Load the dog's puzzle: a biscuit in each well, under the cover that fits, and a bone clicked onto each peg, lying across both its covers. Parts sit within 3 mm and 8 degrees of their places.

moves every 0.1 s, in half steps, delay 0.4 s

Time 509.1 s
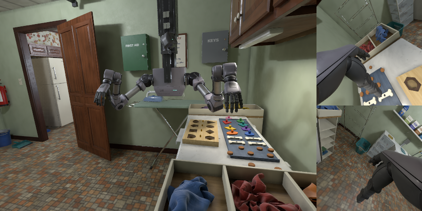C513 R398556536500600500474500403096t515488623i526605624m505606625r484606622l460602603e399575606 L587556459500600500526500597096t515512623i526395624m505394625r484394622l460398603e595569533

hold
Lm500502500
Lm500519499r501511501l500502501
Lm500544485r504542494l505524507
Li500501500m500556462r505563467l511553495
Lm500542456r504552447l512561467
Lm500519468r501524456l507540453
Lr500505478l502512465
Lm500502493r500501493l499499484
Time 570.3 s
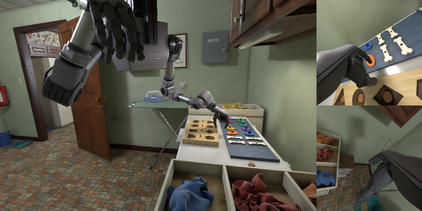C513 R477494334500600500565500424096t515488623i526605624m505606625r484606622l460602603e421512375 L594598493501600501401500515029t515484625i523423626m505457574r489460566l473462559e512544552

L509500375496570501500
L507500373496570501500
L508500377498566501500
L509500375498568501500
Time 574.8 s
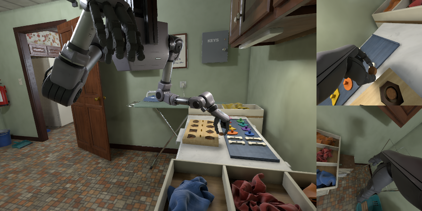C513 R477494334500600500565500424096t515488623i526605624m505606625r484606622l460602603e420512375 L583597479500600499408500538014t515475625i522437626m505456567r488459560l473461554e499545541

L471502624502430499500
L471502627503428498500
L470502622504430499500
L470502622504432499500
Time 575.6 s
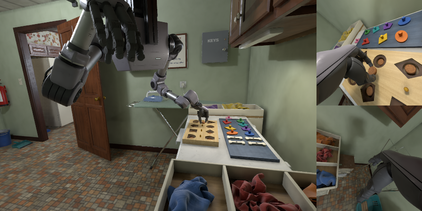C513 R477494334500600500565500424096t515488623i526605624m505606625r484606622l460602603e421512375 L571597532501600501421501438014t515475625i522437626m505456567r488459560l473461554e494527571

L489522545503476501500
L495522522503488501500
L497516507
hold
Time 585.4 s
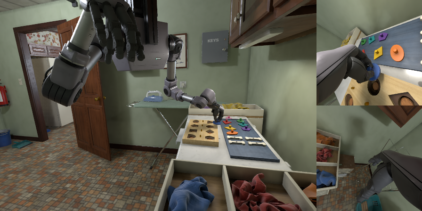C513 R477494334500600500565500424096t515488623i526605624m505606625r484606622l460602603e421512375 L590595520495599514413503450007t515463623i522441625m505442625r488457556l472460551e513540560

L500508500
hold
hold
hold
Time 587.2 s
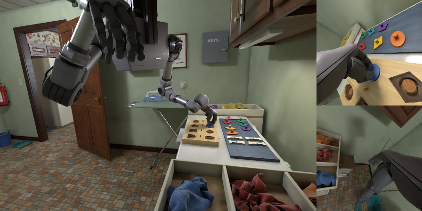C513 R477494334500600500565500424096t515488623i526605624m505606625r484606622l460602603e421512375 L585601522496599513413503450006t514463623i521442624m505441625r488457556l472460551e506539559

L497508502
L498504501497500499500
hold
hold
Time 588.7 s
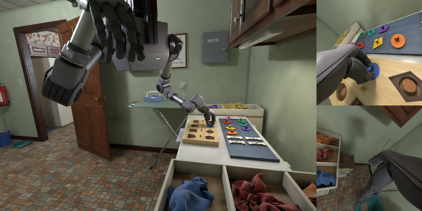C513 R477494334500600500565500424096t515488623i526605624m505606625r484606622l460602603e421512375 L584603523503600502413504450013t514466623i522438625m505438625r488457556l472460551e504535565

L587480491501518502500r500501505l500501504
L618488487499524503500l500501504
L627496486499526503500l500501502
L630498486499526503500r500500501l500501501
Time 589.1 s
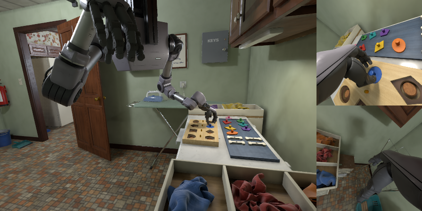C513 R477494334500600500565500424096t515488623i526605624m505606625r484606622l460602603e421512375 L589598522503600502412503453038t515479624i523426625m505427625r489459562l473461555e510534568

L632498485498528501500
L630500486498528501500
L621506487500524500500
L593516489500518500500
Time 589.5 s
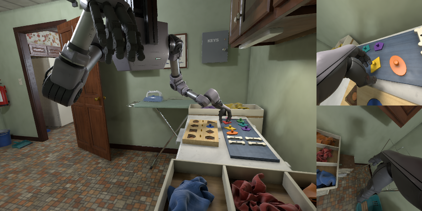C513 R477494334500600500565500424096t515488623i526605624m505606625r484606622l460602603e421512375 L616596519501600501404501471038t515480624i523427625m505427625r489460566l473462559e538531572

L557526491500512500500
L524526496499506498500
L506520498499502498500
hold
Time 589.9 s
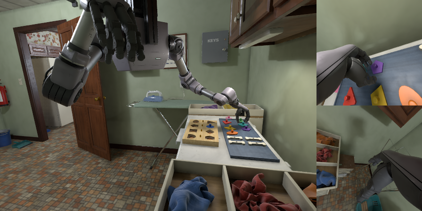C513 R477494334500600500565500424096t515488623i526605624m505606625r484606622l460602603e421512375 L642598516500600501401500488038t515480624i523427625m505427625r489460566l473462559e555530564

hold
hold
hold
L500502500
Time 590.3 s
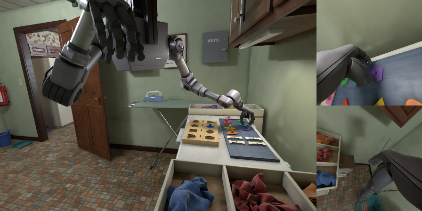C513 R477494334500600500565500424096t515488623i526605624m505606625r484606622l460602603e421512375 L645602516500600500400500491038t515480624i523427625m505427625r489460566l473462559e555532560

hold
hold
hold
L500504500t500497500i500502500m500503500
L500510500t500493500i499505500m500507500
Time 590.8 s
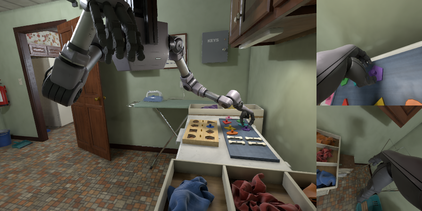C513 R477494334500600500565500424096t515488623i526605624m505606625r484606622l460602603e421512375 L645602516500600500400500491038t515480624i523427625m505427625r489460566l473462559e555532560

L497516499t500490500i499509500m500510500
L497520499t500489500i499510500m500511500
L500520500t500490500i499510500m500505500
L500514500t500497500i500504500m500505500
L500508500t500497500i500504500m500504500
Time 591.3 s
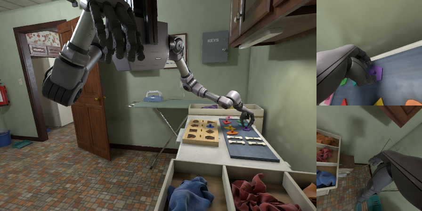C513 R477494334500600500565500424096t515488623i526605624m505606625r484606622l460602603e421512375 L645604516500600500400500491026t515474624i522432625m505433625r489460566l473462559e554533558

Lt500495498i500502499m500504498r500500499
Lt501487496i500505498m500506497r500500497l500500498
Lt501488496
Lt501487495i500505498m500507497r500500497l500500497
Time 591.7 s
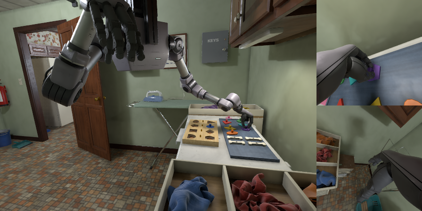C513 R477494334500600500565500424096t515488623i526605624m505606625r484606622l460602603e421512375 L645607516500600500400500491011t515467624i522440625m505440626r489460566l473462559e554535556

Lt501485495i499507498m500508497r500500497
Lt501484494m500509496l500500498
L500498500i499508498r500500497l500500498
L500480500t501484494m500510496r500499497l500500498
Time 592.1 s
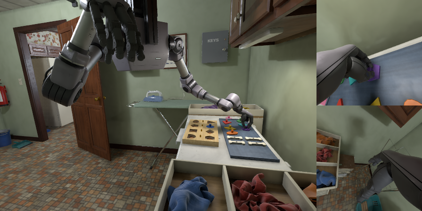C513 R477494334500600500565500424096t515488623i526605624m505606625r484606622l460602603e421512375 L645607516500600500400500491008t516464624i522441624m505441625r489460563l473462557e554535556

L494456502l500499498
L464436507503494501500r500499497l500499498
L428434514504488502500t502482493i499508496m500510495l500499498
L397456518505484504500t502481493i499509497m500511495r500499498l500499498
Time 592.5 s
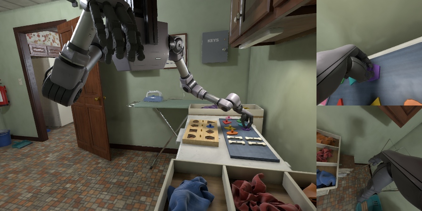C513 R477494334500600500565500424096t515488623i526605624m505606625r484606622l460602603e421512375 L645605516500600500400500491007t515464623i521442625m505441625r489459559l473462555e554534557

L377482521507480503500t502478491i499510496m500512494
L368498522508478504500t503476490i499511496m500513494r500499499l500499499
L367502523508478504500l500499499
L367502523507478503500
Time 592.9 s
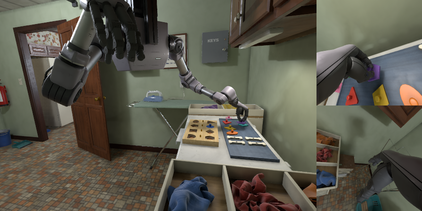C513 R477494334500600500565500424096t515488623i526605624m505606625r484606622l460602603e420512375 L631593519499600503401500483007t515464624i521442624m505441625r488458557l473461552e551526572

L367502523507478503500
L367502523508478504500
L368504522509478503500t502478491
L370506521508480502500
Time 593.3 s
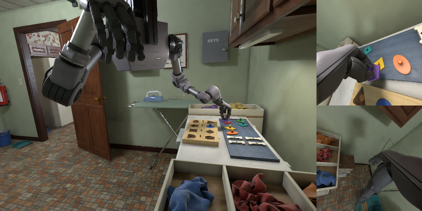C513 R477494334500600500565500424096t515488623i526605624m505606625r484606622l460602603e421512375 L602592524497600508405500467006t515463624i521442625m505441625r488457556l472460551e530528576

L379510520508480502500t502479491i499510496m500512494
L407520516506484501500
L437528510504490502500t502480492i499509496
L472524504503496501500
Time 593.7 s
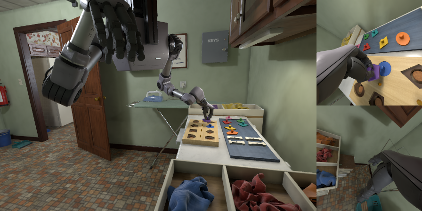C513 R477494334500600500565500424096t515488623i526605624m505606625r484606622l460602603e421512375 L573593529494599513412501452006t515463624i521442625m505441625r488457556l472460551e496530569

L489518502i499510496
Lt502478491
Lt502477490i499511496m500513494
L502500499
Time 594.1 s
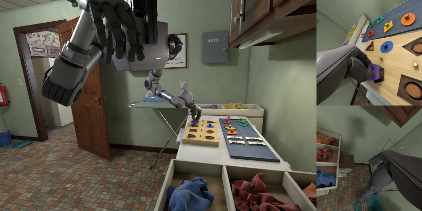C513 R477494334500600500565500424096t515488623i526605624m505606625r484606622l460602603e421512375 L558597532493598516416502445006t515463624i521442624m505441625r488457556l472460551e480528561

hold
hold
hold
L501504497500504500500t502479491
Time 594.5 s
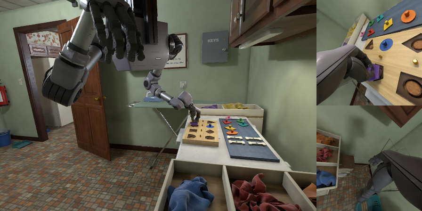C513 R477494334500600500565500424096t515488623i526605624m505606625r484606622l460602603e421512375 L558598532493598516416502445006t515463623i521442624m505441625r488457556l472460551e480528560

L501510497501508502500
L501512497
L500510500500502500500
L500506500
L502504499
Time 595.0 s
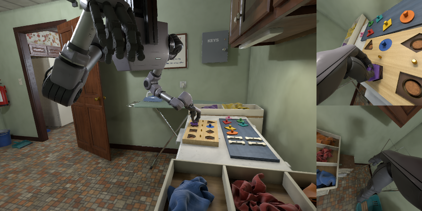C513 R477494334500600500565500424096t515488623i526605624m505606625r484606622l460602603e421512375 L558599531493598516415502448006t515463623i521442624m505441625r488457556l472460551e480528560

L504502492497502499500
L506502491496500498500
L502504496491500494500
L498506501485500488500
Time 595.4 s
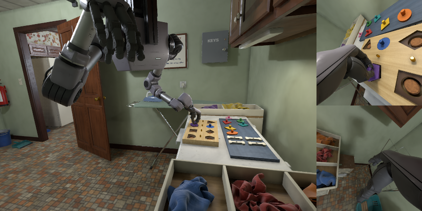C513 R477494334500600500565500424096t515488623i526605624m505606625r484606622l460602603e421512375 L558601531493598516414502449006t515463623i521442624m505441625r488457556l472460551e480528560

L498506504485500488500i499509497
L498508504486500490500
L498508504490500492500
L498508504493500497500t503480492i499508497m500512494
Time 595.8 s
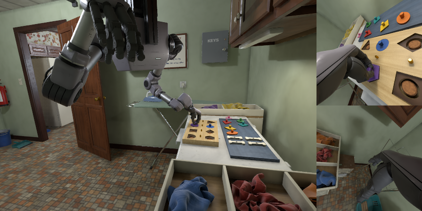C513 R477494334500600500565500424096t515488623i526605624m505606625r484606622l460602603e421512375 L559602531497599510414503449006t515463623i521443624m505441625r488457556l472460551e479526562

L497504502t502484494i500506497m500511495
Lt502487496i500505498m500509496
L498504501500500500500t502485495i500506498
Lt502480492i499509497m500512494
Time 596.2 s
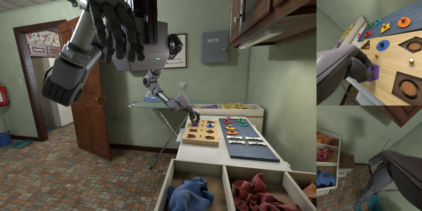C513 R477494334500600500565500424096t515488623i526605624m505606625r484606622l460602603e421512375 L558603531502600502414503448006t515463623i521443625m505441625r488457556l472460551e479523565

Lt502483493i499507497m500510495
Lt500494498i500502499m500503499
L498506501t500501500i500499500m500499500
Li500499500
L500504500t500501500i500499500m500499500
L500500500t500501500i500499500m500499500
Lt500503500i500497500m500497500
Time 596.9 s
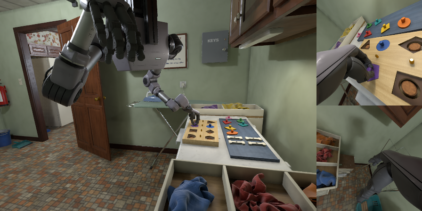C513 R477494334500600500565500424096t515488623i526605624m505606625r484606622l460602603e421512375 L558603531503600502414503448008t515465624i521442624m505440625r488457556l472460551e478523566

L498496501t500508500i501492500m500493499r500501503l500501502
L500490500t500513501i501488501m500490500r500502506l501502505
L503478501t500512500i501488501m500490500r500502508l501503506
L511466502500502500500i501493501l500502505
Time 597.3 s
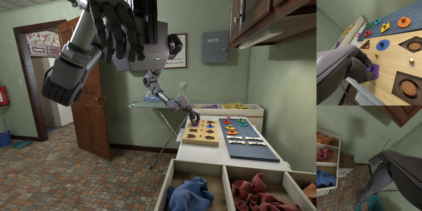C513 R477494334500600500565500424096t515488623i526605624m505606625r484606622l460602603e421512375 L558604531502600502414503448012t515466624i522440624m505438625r488457556l472460551e479523566

L545468514500506500500t500503500r500501504l500500504
L583478524500512500500r500500503
L609488531500514500500r500500502
L621496535501516502500l500500501
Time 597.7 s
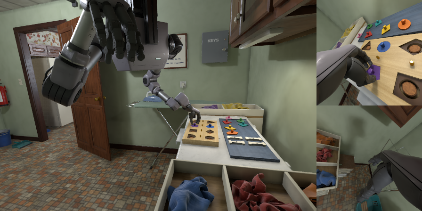C513 R477494334500600500565500424096t515488623i526605624m505606625r484606622l460602603e421512375 L559599532502600502414503449037t515479624i523427625m505427625r489460563l473463557e479522567

L623500534501516502500
L627498536500516500500
L627498536500516500500
L627498536500518500500
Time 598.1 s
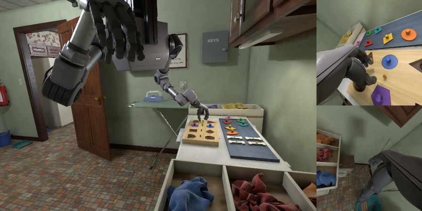C513 R477494334500600500565500424096t515488623i526605624m505606625r484606622l460602603e421512375 L581596538502600501409502458038t515480624i523427626m505426625r489460566l473462559e510517586

L625498533500518500500
L626498535500516500500
L623498534500516500500
L626498535500516500500
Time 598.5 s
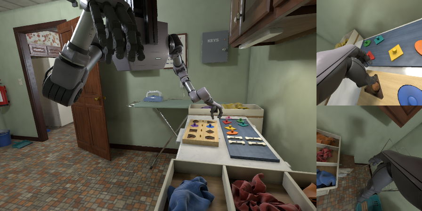C513 R477494334500600500565500424096t515488623i526605624m505606625r484606622l460602603e421512375 L608596546501600501405501470038t515480624i523427626m505426625r489460566l473462559e548499593

L620502533500516500500
L613508533500516500500
L583518524500512500500
L555528514502508499500
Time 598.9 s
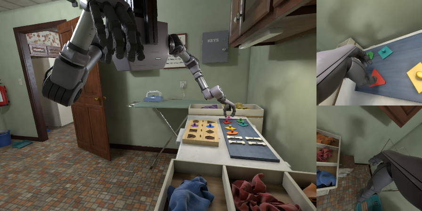C513 R477494334500600500565500424096t515488623i526605624m505606625r484606622l460602603e421512375 L636596553500600500402500482038t515480624i523427626m505426625r489460566l473462559e565493587

L521528503502504499500
L502520499
L497512499
hold
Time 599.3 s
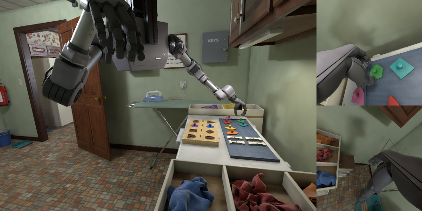C513 R477494334500600500565500424096t515488623i526605624m505606625r484606622l460602603e421512375 L656599559500600500400500491038t515480624i523427626m505426625r489460566l473462559e565508579

hold
hold
hold
L500506500t500497500i500504500m500503500
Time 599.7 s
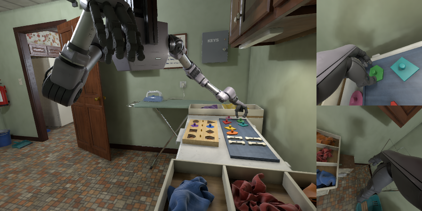C513 R477494334500600500565500424096t515488623i526605624m505606625r484606622l460602603e421512375 L656602559500600500400500491038t515480624i523427626m505426625r489460566l473462559e564512577

L500512500t500493500i499508500m500507500
L499516498t500490500i499511500m500510500
L499520498t500489500i499511500m500511500
L500518500t500490500i499506499m500507500
L500516500t500497500i500505499m500505500
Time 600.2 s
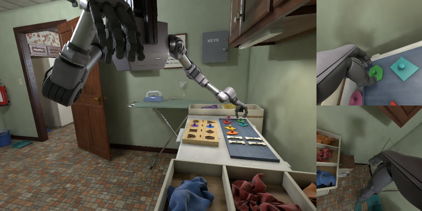C513 R477494334500600500565500424096t515488623i526605624m505606625r484606622l460602603e421512375 L656603559500600500400500491035t515479624i523428626m505428625r489460566l473462559e564513576

L500510500t500497500m500504500
Lt500496498i500503499m500502499
Lt502484495i499507498m500506497r500500498l500500498
Lt503475490i499512496m500510495r500500497
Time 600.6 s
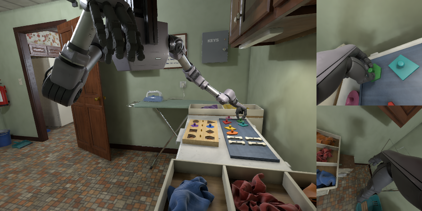C513 R477494334500600500565500424096t515488623i526605624m505606625r484606622l460602603e421512375 L656606558500600500400500491012t515467624i522440625m505439625r489460566l473462559e563518572

Lt503475489i499513495m500511494l500500497
Lt502482493i499510496m500509496r500500497
Lt502484494i499510497r500500497l500500498
L500498500l500500498
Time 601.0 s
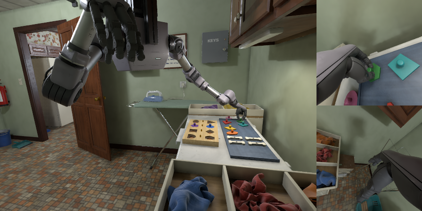C513 R477494334500600500565500424096t515488623i526605624m505606625r484606622l460602603e421512375 L656607558500600500400500491008t515465624i521442625m505441625r489460565l473462559e562518572

L500482500r500500497l500500498
L496460498
L483438485501508497500t502484494i499509496r500499497l500499498
L461430463501520497500
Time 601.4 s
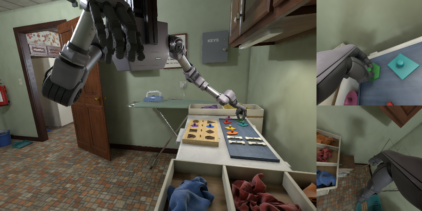C513 R477494334500600500565500424096t515488623i526605624m505606625r484606622l460602603e421512375 L656607558500600500400500491007t515464624i521442625m505441625r489460561l473462556e562518572

L435452437501530497500t502481493i499511496m500510496r500499498l500499498
L416480419499538498500t503478491i499513495m500511495r500499498l500499498
L404496412499542498500t503476490m500512494r500499499
L405500414501542497500t503477490r500499499l500499499
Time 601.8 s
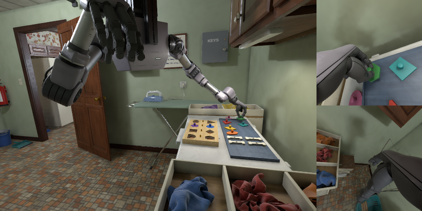C513 R477494334500600500565500424096t515488623i526605624m505606625r484606622l460602603e421512375 L653597556502600501400502496007t515464624i521442625m505441625r488459558l473462554e566500583

L407502413499542496500t503478491m500511495l500499499
L407502413501542494500
L410500413502542496500
L407500413502542496500t502483493i499510496m500509496
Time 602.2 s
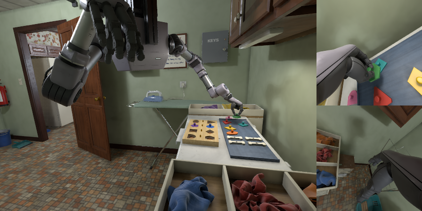C513 R477494334500600500565500424096t515488623i526605624m505606625r484606622l460602603e421512375 L635592539505600501403504524006t515464623i521443625m505441625r488458556l472461551e568489587

L410500413502542496500t501488496i499507497m500506497r500499500
L410502413504542495500
L410500413504542495500
L409500416507542496500t502484494i499509497m500508497
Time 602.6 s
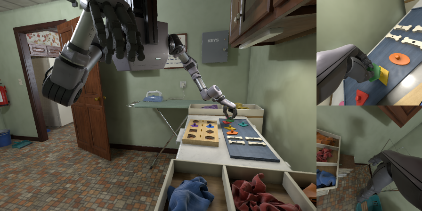C513 R477494334500600500565500424096t515488623i526605624m505606625r484606622l460602603e421512375 L615592520509600501415507553007t515464624i521443625m505441625r488457556l472460551e552501590

L412500417507542496500t503479492i499511496m500510496
L412502417507542496500t503476490i499513495m500511495
L414506420507542496500t503475490m500512494
L422512429505536497500t503476490
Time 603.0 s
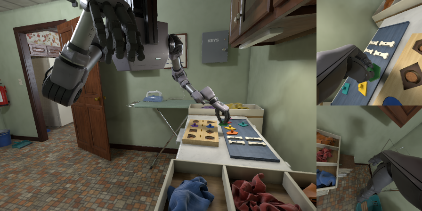C513 R477494334500600500565500424096t515488623i526605624m505606625r484606622l460602603e421512375 L594593501513599500436508576007t515465624i521443625m505441625r488457556l472460551e526523582

L445520450505526497500
L465528468504516499500t503479491i499512495m500511494
L485524488503508501500t502483494i499510497m500509496
L496516501t501488496i499507497m500506497
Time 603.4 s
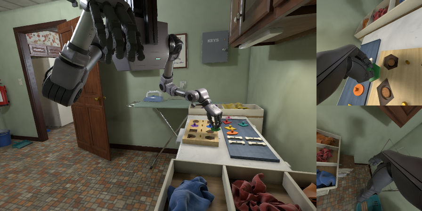C513 R477494334500600500565500424096t515488623i526605624m505606625r484606622l460602603e421512375 L576593483517599500462506592006t515464624i521443625m505442625r488457556l472460551e502537561

L501508502t501489496
Li500507498m500505498
hold
Lt502485495i499509497m500507497
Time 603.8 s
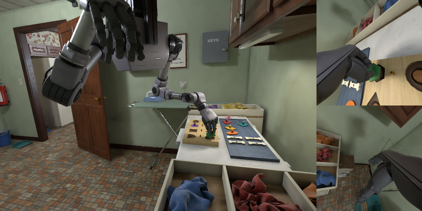C513 R477494334500600500565500424096t515488623i526605624m505606625r484606622l460602603e421512375 L569598477518598501472504596007t515464624i521443625m505442625r488457556l472460551e496540553

Lt502484494m500508496
hold
Lt502485495
hold
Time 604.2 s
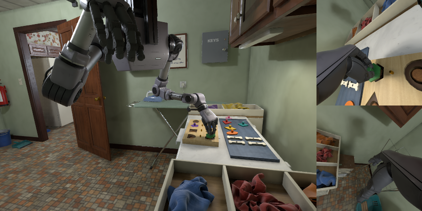C513 R477494334500600500565500424096t515488623i526605624m505606625r484606622l460602603e421512375 L569599477518598501472504596007t515464624i521442625m505441625r488457556l472460551e496540553

Lt502484494
L497504499498504501500
L496508501498508501500
L498508501500506500500
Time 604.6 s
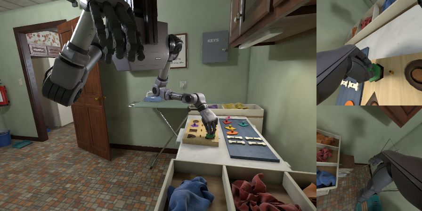C513 R477494334500600500565500424096t515488623i526605624m505606625r484606622l460602603e421512375 L569599477518598501472504596007t515464624i521443625m505442625r488457556l472460551e496540553

L500510500
L499508498
L497504499
L492502498499500503500
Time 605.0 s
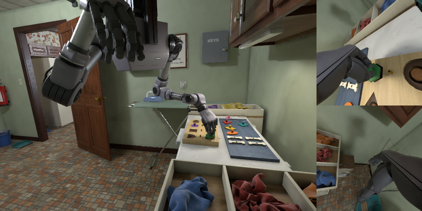C513 R477494334500600500565500424096t515488623i526605624m505606625r484606622l460602603e421512375 L568600478517599500475505597007t515464624i521443625m505442625r488457556l472460551e497540554

L490502499499500506500
L497502499498500511500
L501506502497500517500t502483494i499510496
L504508502498500518500t502480492i499511495m500510495
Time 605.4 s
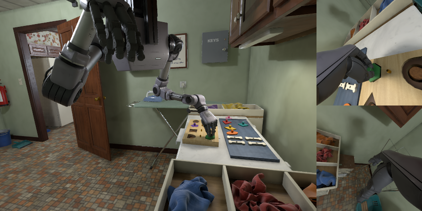C513 R477494334500600500565500424096t515488623i526605624m505606625r484606622l460602603e421512375 L568601477517599500476505597007t515464624i521443625m505442625r488457556l472460551e497540554

L506508501497500517500t502478491i499512495m500511495
L504510502496500512500t503476490i499513495m500512495
L504508502498500508500i499513495
L503504501t503479491i499512495m500511495
